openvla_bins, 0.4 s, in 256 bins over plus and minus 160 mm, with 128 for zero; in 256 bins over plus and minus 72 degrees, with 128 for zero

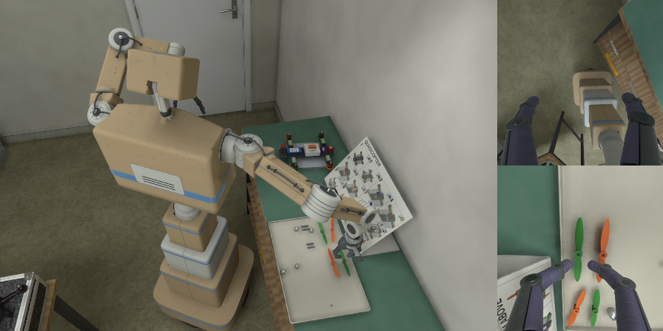R 380 357 1332, 1 66 75, -99 12 -9, 23, tips 0 -20 146, 0 19 147. L -281 -271 1588, 1 66 75, 94 24 -23, 126, tips 0 75 146, 0 -74 147. Base. Camera 1293, -1 -66 -75

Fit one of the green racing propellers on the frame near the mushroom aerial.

130 135 130 128 128 128 46 128 128 128 128 128 128 128 128 128 128 128 128 255 128 128 128 128 128 128 128 128 128
